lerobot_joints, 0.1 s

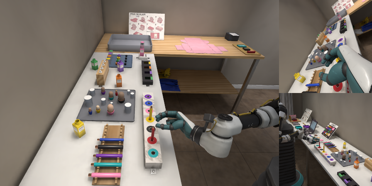R joints -26 34 134 135 71 -24, 380 -374 147, 96 -12 -24, -12 -99 2, 22, tips 15 28 124, 23 66 125, 6 65 125, -10 40 66, -22 39 59. Torso joints 375. Base. Camera 479 109 620, -3 -82 -57, -100 1 3
{"j1.pos": -26.3, "j2.pos": 34.3, "j3.pos": 133.9, "j4.pos": 135.2, "j5.pos": 71.1, "j6.pos": -24.3, "grip.pos": 23, "thumb_x.pos": 14.7, "thumb_y.pos": 28.0, "thumb_z.pos": 124.3, "index_x.pos": 23.3, "index_y.pos": 65.6, "index_z.pos": 125.4, "middle_x.pos": 6.1, "middle_y.pos": 65.4, "middle_z.pos": 125.4, "ring_x.pos": -9.8, "ring_y.pos": 40.2, "ring_z.pos": 66.4, "little_x.pos": -21.5, "little_y.pos": 38.6, "little_z.pos": 59.0, "t1.pos": 374.9, "forward.pos": 0.0, "left.pos": 0.0, "turn_left.pos": 0.0}

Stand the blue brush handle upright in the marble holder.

{"j1.pos": -16.5, "j2.pos": 33.6, "j3.pos": 133.3, "j4.pos": 145.0, "j5.pos": 79.9, "j6.pos": -40.2, "grip.pos": 24, "thumb_x.pos": 14.7, "thumb_y.pos": 28.1, "thumb_z.pos": 124.3, "index_x.pos": 23.3, "index_y.pos": 65.5, "index_z.pos": 125.5, "middle_x.pos": 6.1, "middle_y.pos": 65.3, "middle_z.pos": 125.5, "ring_x.pos": -9.8, "ring_y.pos": 40.0, "ring_z.pos": 66.6, "little_x.pos": -21.2, "little_y.pos": 38.5, "little_z.pos": 58.9, "t1.pos": 374.9, "forward.pos": 0.0, "left.pos": 0.1, "turn_left.pos": 0.0}
